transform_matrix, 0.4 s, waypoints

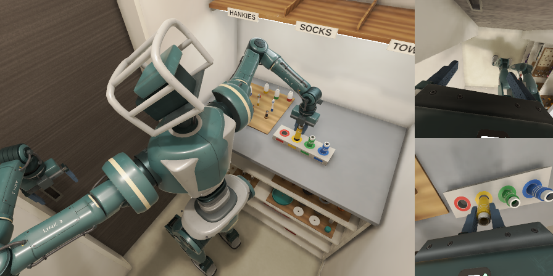R -106 -533 100, 1 0 -100, -99 -11 -1, 26. L 311 402 251, 0 0 -100, 0 -100 0, 110. Base. Camera -375 241 943, 51 -40 -76, -69 -72 -9
right matrix: 0.106 -0.994 0.007 -0.106 -0.994 -0.106 0.001 -0.533 0.000 -0.007 -1.000 0.100; gripper: 0.026
left matrix: 1.000 0.002 0.002 0.311 0.002 -1.000 0.000 0.402 0.002 0.000 -1.000 0.251; gripper: 0.110
base: 0.000 0.000 0.000

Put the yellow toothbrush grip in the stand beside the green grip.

right matrix: 0.101 -0.995 0.007 -0.105 -0.995 -0.101 0.005 -0.532 -0.004 -0.007 -1.000 0.089; gripper: 0.018
base: -0.001 0.000 0.000
